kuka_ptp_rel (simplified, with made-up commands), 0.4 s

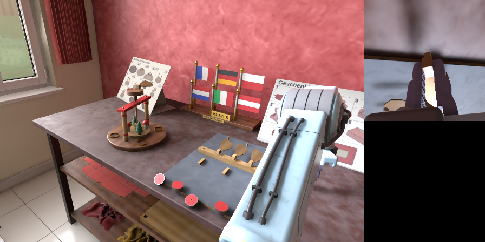R joints -4 62 -10 51 -21 90 35, 721 -14 64, -14 -6 -99, -89 -42 16, 11. Torso joints 452. Base. Camera -21 -22 500, 73 54 -41, 61 -80 3

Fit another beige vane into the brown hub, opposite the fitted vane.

PTP_REL {A1 -5.67, A2 -10.78, A3 3.79, A4 13.44, A5 -1.68, A6 -7.20, A7 -8.36}
GRIP(0.0)
